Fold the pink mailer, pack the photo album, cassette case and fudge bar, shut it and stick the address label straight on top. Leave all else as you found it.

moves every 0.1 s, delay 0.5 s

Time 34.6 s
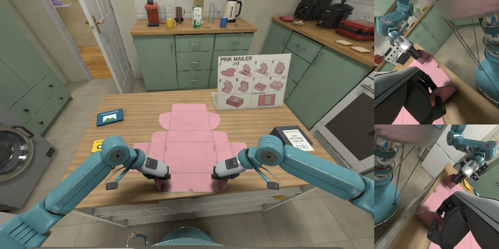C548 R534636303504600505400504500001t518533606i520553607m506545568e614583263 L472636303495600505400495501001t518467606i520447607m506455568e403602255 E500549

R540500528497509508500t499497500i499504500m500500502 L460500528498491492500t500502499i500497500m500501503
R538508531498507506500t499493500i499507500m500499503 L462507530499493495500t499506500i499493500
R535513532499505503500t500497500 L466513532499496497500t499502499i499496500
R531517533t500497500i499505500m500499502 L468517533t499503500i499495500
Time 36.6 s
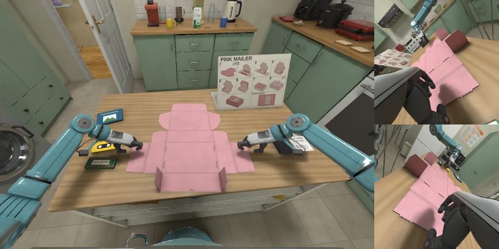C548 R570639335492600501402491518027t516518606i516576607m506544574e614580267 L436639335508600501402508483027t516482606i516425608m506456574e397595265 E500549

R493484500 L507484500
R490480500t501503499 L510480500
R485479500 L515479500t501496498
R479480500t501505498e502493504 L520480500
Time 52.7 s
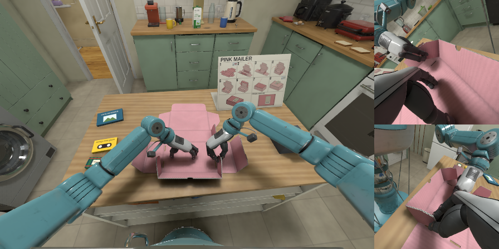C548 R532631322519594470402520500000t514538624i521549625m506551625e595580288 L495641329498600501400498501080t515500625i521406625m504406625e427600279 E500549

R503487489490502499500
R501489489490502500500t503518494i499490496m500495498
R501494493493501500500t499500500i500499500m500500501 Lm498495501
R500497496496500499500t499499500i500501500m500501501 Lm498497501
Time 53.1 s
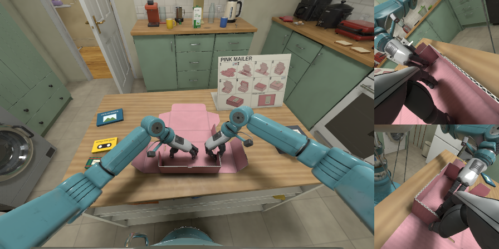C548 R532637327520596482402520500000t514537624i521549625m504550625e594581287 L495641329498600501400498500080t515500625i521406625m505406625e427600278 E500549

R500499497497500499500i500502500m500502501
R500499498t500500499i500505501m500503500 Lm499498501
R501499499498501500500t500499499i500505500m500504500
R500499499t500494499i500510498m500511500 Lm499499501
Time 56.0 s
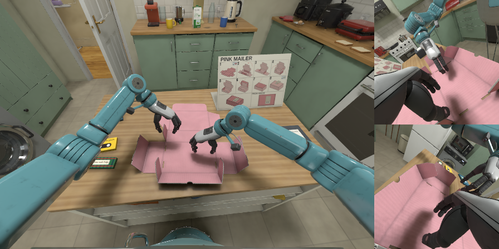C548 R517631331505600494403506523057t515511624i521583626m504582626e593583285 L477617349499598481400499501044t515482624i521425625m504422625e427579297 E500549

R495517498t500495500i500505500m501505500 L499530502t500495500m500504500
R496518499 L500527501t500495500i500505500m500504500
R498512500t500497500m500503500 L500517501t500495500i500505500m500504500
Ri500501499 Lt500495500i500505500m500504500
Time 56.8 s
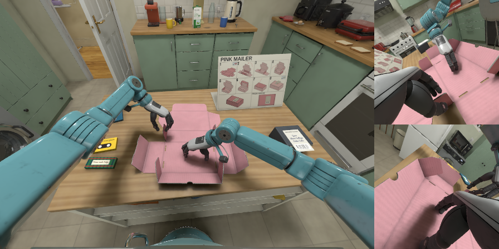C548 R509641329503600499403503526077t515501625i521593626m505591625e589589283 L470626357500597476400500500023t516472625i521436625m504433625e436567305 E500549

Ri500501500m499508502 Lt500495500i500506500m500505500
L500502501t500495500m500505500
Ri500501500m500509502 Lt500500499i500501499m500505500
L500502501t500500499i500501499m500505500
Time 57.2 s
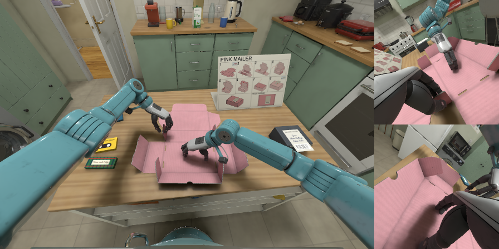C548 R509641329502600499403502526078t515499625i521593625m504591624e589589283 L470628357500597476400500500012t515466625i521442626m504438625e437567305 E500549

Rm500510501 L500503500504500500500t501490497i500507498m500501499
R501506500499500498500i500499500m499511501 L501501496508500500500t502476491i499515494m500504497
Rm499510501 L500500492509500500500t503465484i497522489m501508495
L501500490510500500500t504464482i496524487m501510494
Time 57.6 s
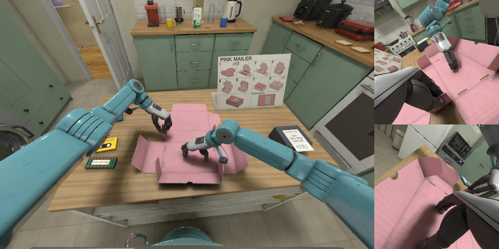C548 R509641329502600499403502526079t515499625i521594625m504591625e589589283 L470629358500597476400500500002t515462625i521447626m504444625e438566305 E500549

Rm499511501 L501501489513500500500m501509495
L501501486515500500500i496525487
L500502485517501500500
Rm499511500 L500503484517501500500
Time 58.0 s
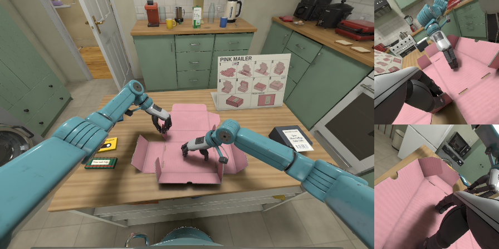C548 R509641329501600500403502526080t515499625i521595625m505592625e589589283 L470629358500598480400500500000t515462625i522448626m504446625e432573302 E500549

L500504484517501500500
Rm498510500 L500505484517501500500
L500506484517500500500
L499508483516500500500
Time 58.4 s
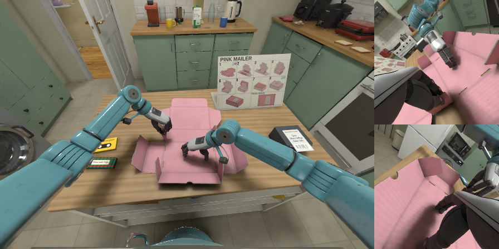C548 R509641329501600500403501526080t515499625i521594625m504593625e589589283 L471628354499600501400499499000t515460624i522449626m505447624e420584292 E500549

L499511480513501500500
Rm499508501 L499515478509501500500t506466482
Rm499507501 L500519478501501500500
R500506500 L500523480494501500500
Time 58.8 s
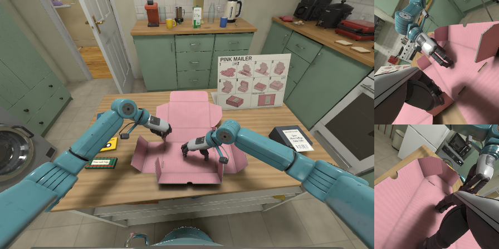C548 R509641329501600500403501526081t515499625i521594625m504595625e589589283 L471628350499597523400499500000t514460624i521448626m505447624e411592281 E500549

L499527484492500500500
Rm499507501 L499526488493500501500
Rm499506501 L499519494495500501500
L499511498
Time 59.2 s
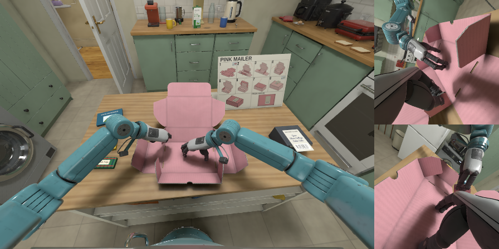C548 R509641329501600500403501526081t515499625i521594625m504596625e589589283 L471630344500590544400500500000t514460624i521448626m505447624e404597269 E500549

Lt508466482m499508497
R501506500
Ri500498500m500504501
R503499500497499497500t500501500m500501500
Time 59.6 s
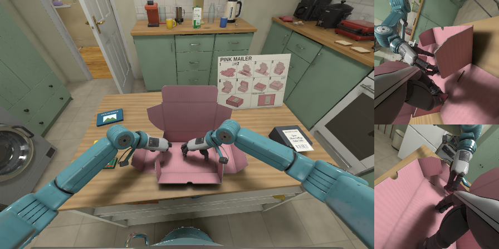C548 R509641329501600500403501526081t515499625i521594625m504596625e589589283 L472638337500591540400500500000t514459624i521448626m505447623e404599265 E500549

R505490500494498496500t500510501i500493501m500497500 Lt509466482i497526486m501507497
R506481500493497496500t501520501i500487501m501491500
R506476500493496497500t501529498i500481499m501488499
R507476499493496498500t500494499i500502499m500499500
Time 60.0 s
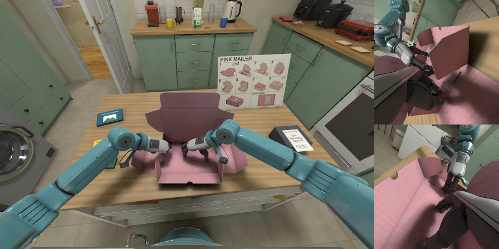C548 R509641329501600500403501526081t515499625i521594625m504595625e589589283 L472639336500592539400500500000t514459624i521448626m504447623e404599265 E500549

R507477500494497498500t499492499i500504500m500495500
R508479499494497498500
R510482497493497498500i500499500m500499500
R512484495493497498500t500503500i500497500m500496500
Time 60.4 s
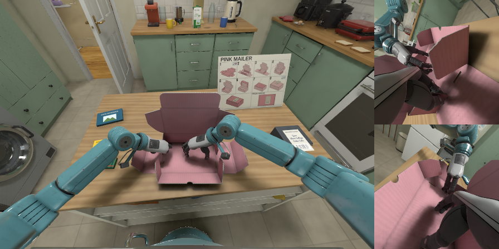C548 R511637329505600494403506523066t515508625i521586626m504592625e589587285 L472639336500592539400500500000t514459624i521448626m504447623e404599264 E500549

R514486494494497498500t501506500m500498500
R515488493494497498500t500501500i500499500m500499500
R516489491494497498500t500504500i500495500m500496500
R517490491494496498500t500504500m500495500
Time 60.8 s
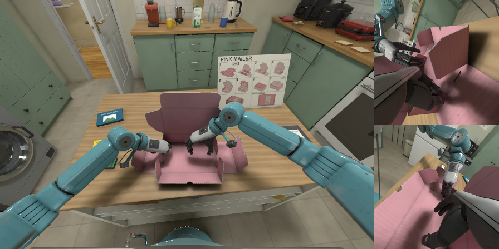C548 R514627328508599486402511518060t515510625i521584626m504585625e590582289 L472639336500592539400500500000t514459624i521448626m504447623e404599264 E500549

R517490491493496498500i500495500m500495500
R517491491493497498500t500504500i500494500m500495500
R517492491494497498500t500504500i500494500m500495500 Lt509466482i497527486m501507498
R516495491495497498500t500504500i500494500m500495500
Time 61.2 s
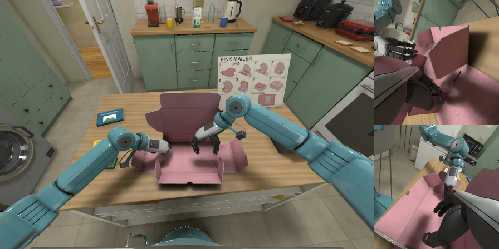C548 R520621325512597477402515512054t515514624i521581626m504583625e592579290 L472639336500592539400500500000t514459624i521448626m504447623e404599264 E500549

R514499492496497498500t500504500i500496500m500495500
R510510494499498498500t500504500i500496500m500495500
R505522497502498499500t500504500i500496500m500495500
R502529498504498500500t500505500i500496500m500495500
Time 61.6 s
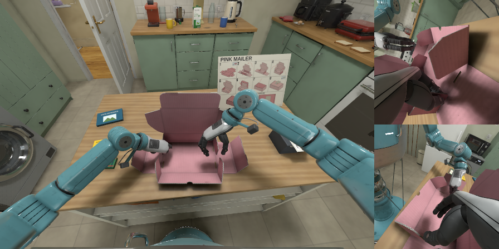C548 R527616320515594469402518506044t515518624i521575626m504577625e596576289 L472639336500592539400500500000t514459624i521448626m504447623e404599264 E500549

R500529499505499500500t500505500i500496500m500495500e503507493
R500520500504500500500t500505500i500494500m500495500
R500509501t500505500i500494500m500495500
R500503501t500505500i500494500m500495500
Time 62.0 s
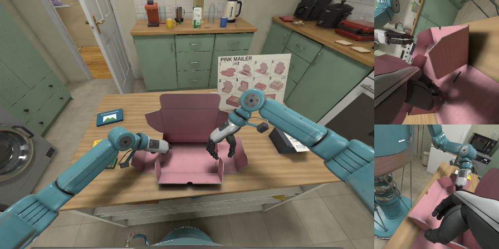C548 R533616317519592466402521501033t515522625i521569626m504570625e599576288 L472639336500592539400500500000t514459624i521448626m505447624e404599264 E500549

R500502500t499505500i500494500m500495500
R500502500t499505500i500493500m500495500 Lt510466482i497527485
R500502500t500505500i500493500m500495500
Rt500505500m500495500
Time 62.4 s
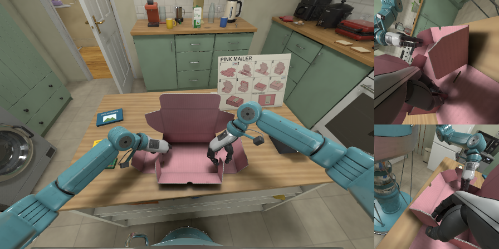C548 R534627316520594471402521501021t516528625i521563626m504564625e600578285 L472639336500592539400500500000t514459624i521448626m505447624e404599264 E500549

R500501500m500494500
R500502500501500500500t501510497i499491497m500497499
R500503501t503523490i498483492m500495496
R498506507498500500500t504534483i498476488m500492494
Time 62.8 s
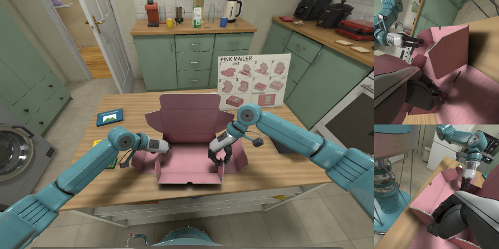C548 R534628316520594472402521501008t515534625i521556626m504558626e600579284 L472639336500592539400500500000t515459624i521448626m505447624e404599264 E500549

R496510515495500500500t504533483m501491495
R497515518499499499500m501493496
R499519517508498499500i497477488
R501523513512498499500
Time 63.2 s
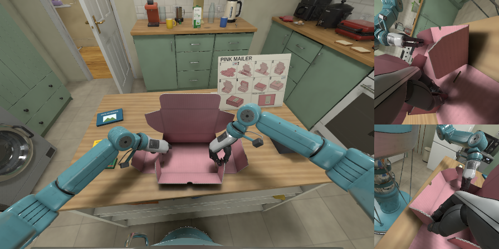C548 R533628316520594472402521501001t515536625i521552626m504553626e600579284 L472639336500592539400500500000t515459624i521448626m505447624e404599264 E500549

R502525510512497500500
R502521506509498499500
hold
hold
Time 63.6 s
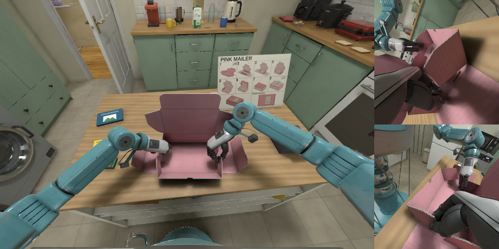C548 R532631321519593470402520500000t515539624i521550626m505552624e595580287 L472639336500592539400500500000t515459624i521448626m505447624e404599265 E500549

R502506500502499500500 L500504499505500501500
L501504498512501501500
R502506499503499499500 L501504497516501500500
R502506499503499499500 L501504497517500500500
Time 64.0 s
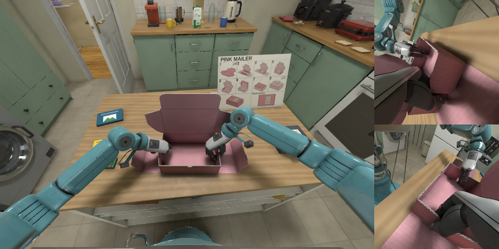C548 R532638326520597484402520501000t514538624i521550625m505551624e595582286 L472639336500592539400500500000t515459624i521448626m505447624e404599265 E500549

R502506499503499499500 L501504497518500500500
R502505499503498499500t506533483m500494497 L501505497518500500500
R502505499503498499500 L501505497518500501500
R502505499503499500500t505526489i499483492m500496498 L501505498517500501500
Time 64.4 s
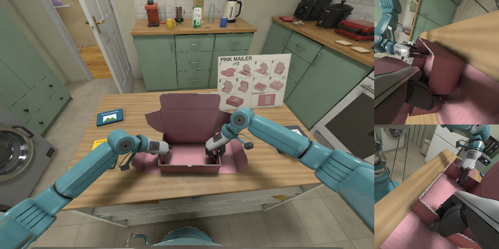C548 R532638327520597486402520501000t514538624i521550625m505551624e595582286 L472639336500588547400500500000t515459624i521448626m505447624e403600262 E500549

R502504499t501509497i500494498m500499499 L501504499511500501500
R502503500t500499500i501500500m500501500
R502502500t500499500i501501500m500501500
R501500500t500499500i500502500m500502500 L499507499
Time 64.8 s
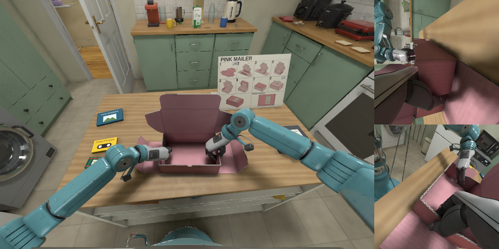C548 R532638326520597489402520501000t514538624i521550625m505551624e596582285 L472639336501575566400501500000t515460624i522449626m505447625e401603252 E500549

R500498500t500499500i500502500m500503500
R500494500t500499499i499502499m500503500
R500477503t500493499i499512500m500509501
R501459505t500498500i500506500m500504501
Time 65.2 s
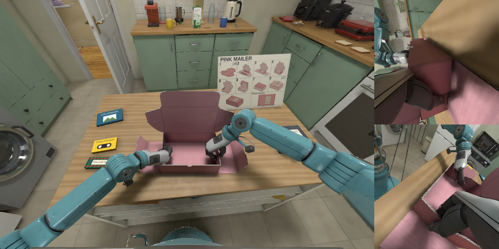C548 R532638326520598492402520501000t514536624i521551626m505551624e597582284 L473639336500563577400500500000t516460625i522449626m505447625e402604247 E500549

R504451506501500501500t501495500i500509500m500508501
R510454506502500504500i501504500m499505501
R521469505504500509500t501492500i500509500m499510501
R531486503507500513500t500498500i500503500m499503500
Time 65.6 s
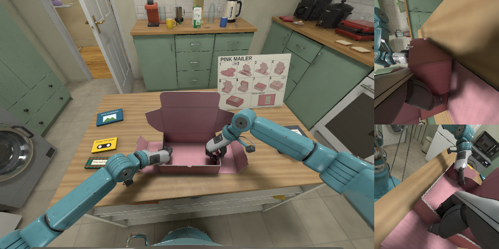C548 R532637326520598492402521501005t514534624i521553625m505554624e597581284 L473639335500564577400500500000t516460625i522449626m505447625e402604247 E500549

R537499502508500516500t500494500i500506500m500506500
R538504501508500516500t500498500i500502500m500502500
R537506501508500516500t500494500i500506500m500506500
R536508502508500516500t500498500i500502500m500502500
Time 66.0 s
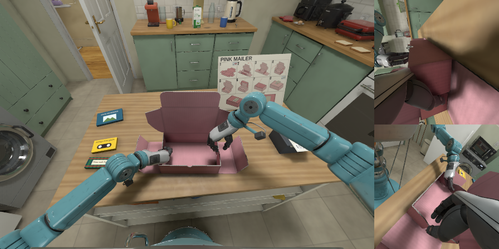C548 R534619328518598494402518501019t515529624i521563625m505563625e601575286 L473639335500564577400500500000t516460625i522449626m505447625e402604247 E500549

R532512502507501514500t500498500i500503500m500503500e515498473
R525515502506501511500t500501500i500499500m500499500
R513516501504500506500t500505500i500496500m500498500
R503515500t500502500i500498500m500498500
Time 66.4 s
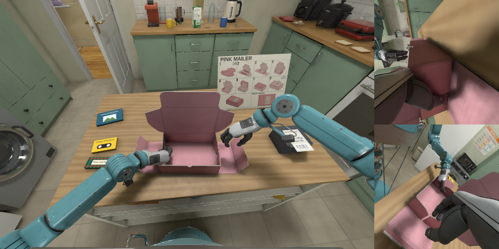C548 R548616330497600505400497502031t515524624i521570625m504570625e615574273 L473639335500564577400500500000t516460625i522449626m505447625e402604247 E500549

R498509500t500505499i500496499m500498499
R499504500500500500500t500499500i500501500m501500500
Rm500501500
Rm500501501
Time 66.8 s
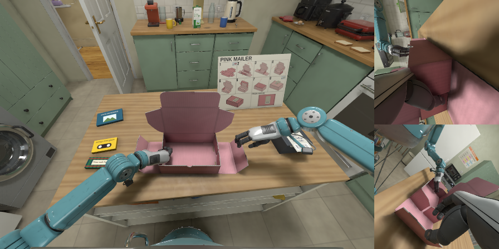C548 R560620331477596516403476501037t515521624i521573625m504573625e621573261 L473639336500564577400500500000t516460625i522449626m505447625e402604247 E500549

hold
R499502500t500501500i500499500
R497506500t501508499i500494499m500497499
R496510500t500503500i500496500m500495499
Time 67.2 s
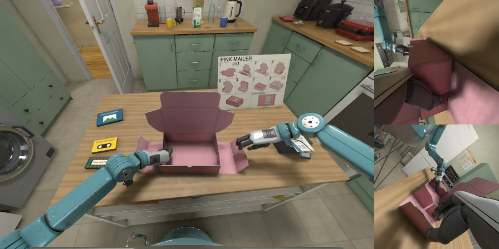C548 R561624330475595517403474501029t515526624i521569625m504570625e621575260 L473639335500564577400500500000t516460625i522449626m505447625e402604247 E500549

R496511500t501508499i500494499
R496511500t500499501i500500501m500499501
R496511500t500501500i500498500m500499500
R497509500t500510498i500493498m500496499
R498505500t499503500i500496500m500495500
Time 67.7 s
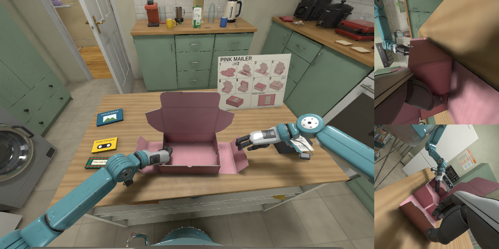C548 R560625330475595517403474501029t515526624i521569625m504571626e620576260 L473639335500564577400500500000t516460625i522449626m505447625e402604247 E500549

Rt499501501i500497501
R500502500t500499501i500499501m500496500
Rt500502501i500495500m500495500
R499502501t500504500i500495500m500495500
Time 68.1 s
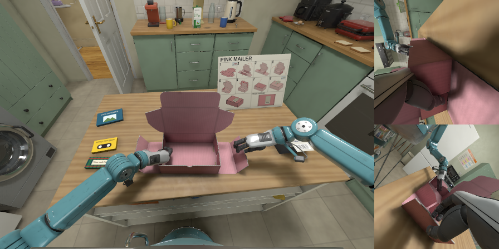C548 R559629330475595517403474501022t516530624i521565625m504567625e619578260 L473639335500564577400500500000t516460625i522449626m505447625e402604247 E500549

Rt500504500i500495500m500495500
R499502501t500505500i500495500m500495500
Rt500504500i500495500m500495500
R499502500t500499500m500495500
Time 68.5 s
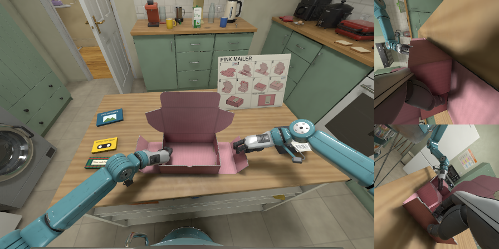C548 R558631330475595517403474501014t515533624i521560626m504562625e618579260 L473639335500564577400500500000t516460625i522449626m505447625e402604247 E500549

R496500500500500496500t501513495i499491496m500497498
R490497500499500489500t503526488i499484492m500494496
R485494500499500484500t505535482i498480489m501492495
R483492501500500483500t504533483i496480489
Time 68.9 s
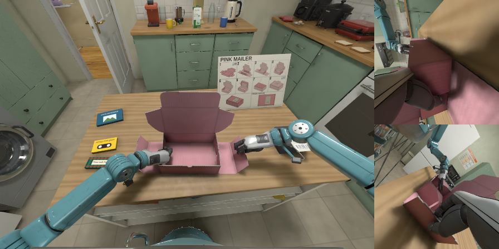C548 R558632330475595517403474501003t515537624i521554626m504555625e618579261 L473639335500564577400500500000t516460625i522449626m505447625e402604247 E500549

R481489500500500483500i494480489
R479485500500500483500i496479489m500491495
R478482501500500485500t504531484
R476480501500500487500
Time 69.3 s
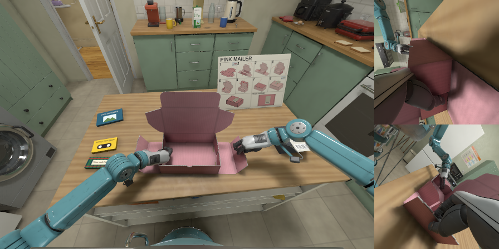C548 R556632330481597517402481501000t515539624i523551625m504552625e618578262 L473639335500564577400500500000t516460625i522449626m505447625e402604247 E500549

R474480501500500489500
R472481500500500492500
R469484499499500494500i498478488m500489493
R468488500499500494500
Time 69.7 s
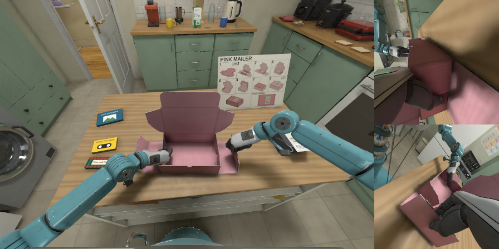C548 R550627330506598517400506501000t515541623i521552625m505553625e615576270 L473639335500564577400500500000t516460625i522449626m505447625e402604247 E500549

R467492500499499494500e472497525
R467496500499499493500 L498506499503501500500
R472500500500500494500
R482502500
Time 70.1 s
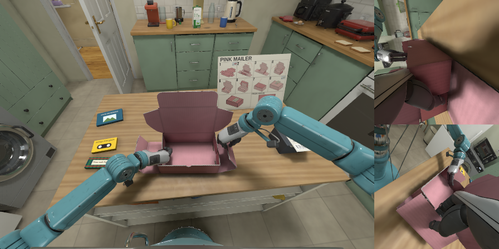C548 R541619331523596517403523501000t515541623i521552625m505554625e607575281 L473639335500563577400500500000t516460625i522449626m505448625e402604247 E500549

R499502500499499502500
R517502500499499507500t506530485m498488494
R528502500499500511500
R533503500499500513500
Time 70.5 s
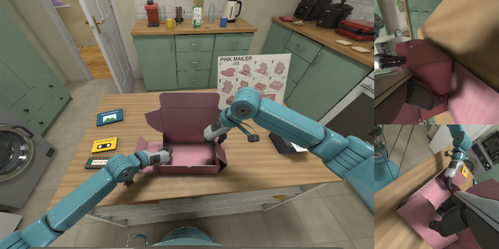C548 R528615331533593517406533501000t514541623i520552625m507554625e595574291 L473639335500564577400500499000t516460625i522449626m505448625e402604246 E500549

R533505500499499513500
R532507500500500514500
R526506500500500511500t504516494i500488495m501494497
R514503500500500506500t501500500i500499500m501500500
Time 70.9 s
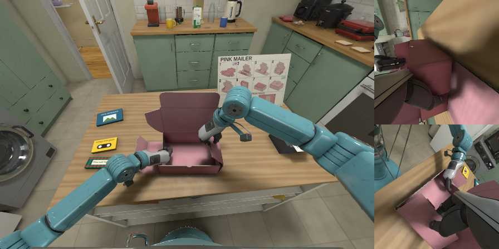C548 R527615331533593517406533501000t514541623i520552625m505554625e595574291 L473639335500564577400500499000t516460625i522449626m505448625e402604246 E500549

R504501501t500499500i500501500m500501500
R501500501500500501500t500499500i499501500m500502500
R502500500t500499499i499502499m499502499
R502500500t500498500i499502500m500503500
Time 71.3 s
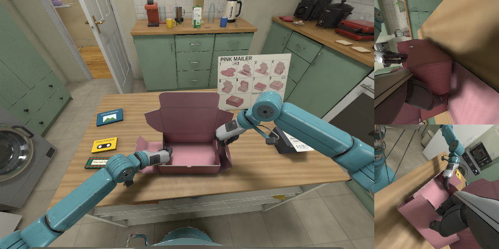C548 R540616330515597517401515501000t514541623i520552625m502554625e609574279 L473639335500564577400500499000t516460625i522449626m505448625e402604246 E500549

R498489500t500491500i500511500m500509500
R491468501t501486501i501515500m501513501
R495464502500500504500t501494501i501505500m501504500
R511481503500500511500t501493501i501505500m501505500
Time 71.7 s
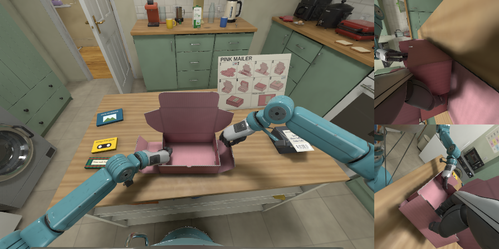C548 R543617331510598517400510501002t514539624i521554626m503555625e613574275 L473639335500564577400500500000t516460625i522449626m505448625e402604246 E500549

R526498504501500515500
R531504506501500517500t500497500
R530505506501500517500
R530507506501500516500
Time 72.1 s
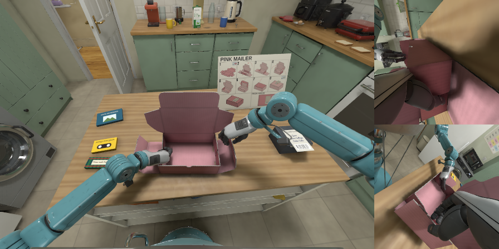C548 R542611330509598517400509501019t514531624i520564625m503564625e612572277 L473639335500564577400500500000t516460625i522449626m505448625e402604246 E500549

R531511505502501516500t500501500
R530517505502501517500
R530524504501501517500
R529530504500500516500
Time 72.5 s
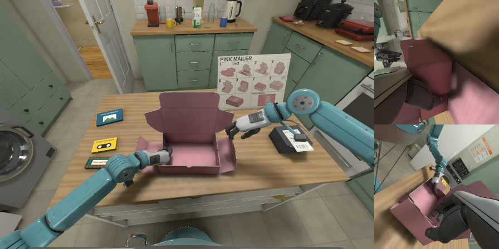C548 R548606332494598518400493501029t515525625i521568625m504568625e619570269 L473639335500564577400500500000t516460625i522449626m505448625e402604246 E500549

R523526503500500512500
R511514502500500506500
R502504501
hold
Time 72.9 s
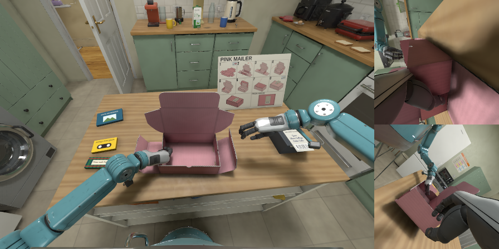C548 R561611334467592521406466501029t515525625i521569625m504569625e622573260 L473639335500564577400500500000t516460625i522449626m505448625e402604246 E500549

hold
R491511499500502502500t500499500e498504498
R482523498500504504500i500501500 Lt507466482i496527485
R477529497500505506500
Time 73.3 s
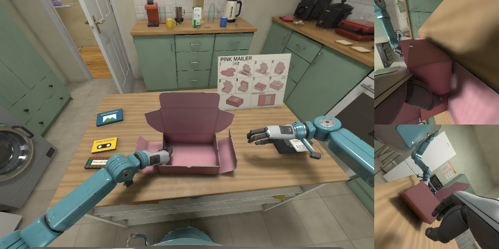C548 R570620335451585521414450502029t515525625i521569625m504569625e618579259 L473639335500564577400500500000t516460625i522449626m505448625e402604246 E500549

R478526497501505506500
R477519498502504506500
R475510499504504507500t500498500i500502500m501502500
R477498499506504509500
